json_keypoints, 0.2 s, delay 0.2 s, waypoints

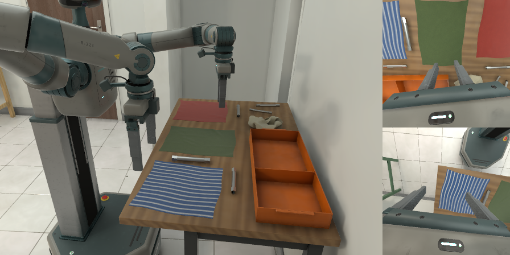R 412 -440 197, 0 0 -100, 0 100 0, 128. L 599 16 174, 0 0 -100, -13 99 0, 51. Base. Camera 639 -1117 625, -13 88 -45, 99 14 -1
{"right": {"points": [411.9, -440.6, 316.8, 411.6, -514.2, 196.6, 411.7, -366.2, 197.1]}, "left": {"points": [599.5, 15.4, 293.8, 594.5, 50.7, 173.9, 604.0, -19.4, 173.7]}, "base": [0.0, 0.0, 0.000]}

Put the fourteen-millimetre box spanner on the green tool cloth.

{"right": {"points": [411.4, -440.0, 316.3, 411.3, -513.8, 196.2, 411.3, -365.8, 196.4]}, "left": {"points": [625.4, 120.3, 273.8, 607.4, 144.6, 153.9, 642.2, 96.0, 153.7]}, "base": [0.0, 0.2, 0.000]}
